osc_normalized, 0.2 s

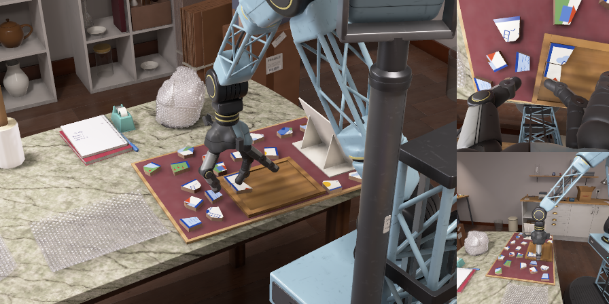R 581 49 830, -1 2 -100, -6 -100 -2, 45, tips 0 -35 176, 30 125 157, 0 33 179, -30 125 157. Base. Camera -690 913 1878, 70 -48 -53, -57 -82 -2

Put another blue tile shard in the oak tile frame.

[-0.085, 0.332, 0.000, -0.029, 0.002, 0.014, 0.41, 0.000, 0.000, 0.000, 0.000, 0.000, 0.000, 0.000, 0.000, 0.000, 0.000, 0.000, 0.000, 0.000, 0.000, 0.000]
